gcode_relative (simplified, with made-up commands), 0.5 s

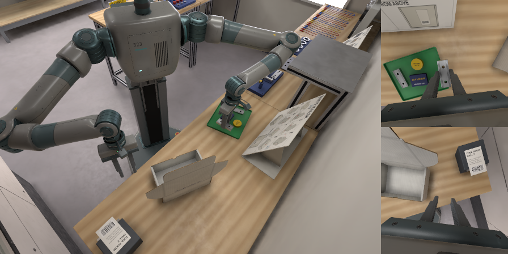R 515 -248 171, 17 0 -98, 1 -100 0, 40. L 402 281 96, 0 0 -100, 48 -87 0, 32. Base. Camera 943 -199 954, -54 28 -79, 40 91 4

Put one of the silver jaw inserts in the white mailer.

T1 G91 G1 X0.4 Y-0.3 Z-0.3
T2 G91 G1 X48.2 Y-123.1 Z26.0 A0.1 B0.2 C-13.1 S0.1
